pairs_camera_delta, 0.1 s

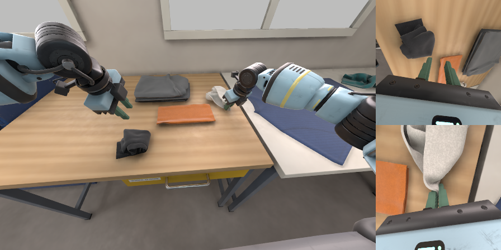R 200 -90 635, -15 42 89, 90 -31 30, 4. L -204 -47 415, 9 41 91, 7 -91 41, 32. Base. Head -6 46. Camera 1210, 0 -70 -72

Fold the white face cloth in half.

R: position x=+0 y=+4 z=+3 rotation rx=-0.4 ry=+0.0 rz=-0.2 | L: position x=+0 y=+0 z=+1 | base forward=+0 left=+0 turn_left=+0.0 | head pan=+0.1 tilt=-0.1
